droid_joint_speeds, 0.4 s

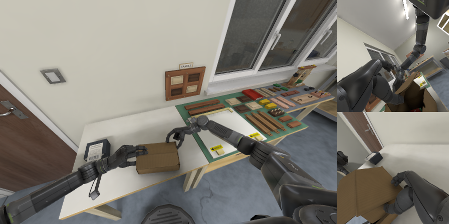R joints 45 37 -62 71 116 -59 -9, 438 -94 113, -59 59 -56, 77 61 -17, 63, tips 15 7 125, 23 86 125, 6 86 125, -10 40 66, -21 39 60. L joints 27 56 -66 102 2 44 45, 339 75 195, 18 -87 -46, -9 46 -89, 82, tips 15 2 124, 24 -95 126, 7 -96 125, -10 -41 66, -22 -39 59. Torso joints 390. Base. Camera 74 -12 709, 73 -11 -67, -15 -99 0

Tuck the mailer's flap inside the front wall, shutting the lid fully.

[-0.10, 0.21, -0.09, 0.41, -0.13, 0.52, 0.43, 0.33, 0.000, 0.000, 0.000, 0.000, 0.000, 0.000, 0.000, 0.000, 0.000, 0.000, 0.000, 0.000, 0.000, 0.000, 0.000, 0.00, 0.00, 0.00, 0.01, 0.00, 0.00, 0.00, 0.29, 0.000, -0.003, -0.002, 0.000, 0.000, 0.000, 0.000, 0.000, 0.000, 0.000, 0.000, 0.000, 0.000, 0.000, 0.000, 0.000, 0.000, 0.000, 0.000]
